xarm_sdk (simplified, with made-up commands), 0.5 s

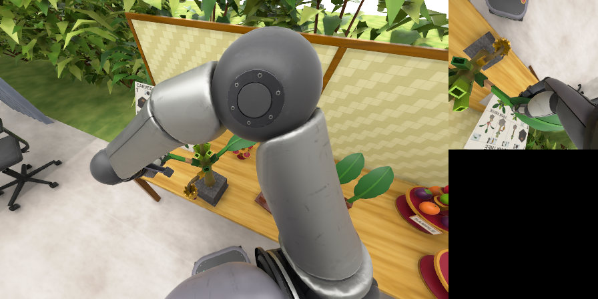R 444 84 349, 78 -50 -38, -11 49 -86, 3, tips 13 31 106, 17 48 106, 3 46 106, -11 45 103. Base. Camera 122 -22 744, 59 -18 -79, -29 -96 0
arm.set_servo_cartesian([444.1, 83.9, 349.0, -113.6, 19.3, -130.7])
arm.set_gripper_position(35)
arm.move_thumb(12.7, 31.2, 105.7)
arm.move_index(17.1, 48.3, 106.1)
arm.move_middle(2.8, 46.0, 106.0)
arm.move_ring(-10.7, 45.1, 102.6)
base.move(0.0, 0.0, 0.0)

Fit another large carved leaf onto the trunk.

arm.set_servo_cartesian([443.8, 79.4, 347.1, -114.0, 19.4, -130.9])
arm.set_gripper_position(0)
arm.move_thumb(12.2, 40.4, 103.1)
arm.move_index(17.6, 44.8, 104.6)
arm.move_middle(3.5, 41.7, 104.2)
arm.move_ring(-10.7, 43.9, 102.1)
base.move(0.0, 0.1, 0.0)
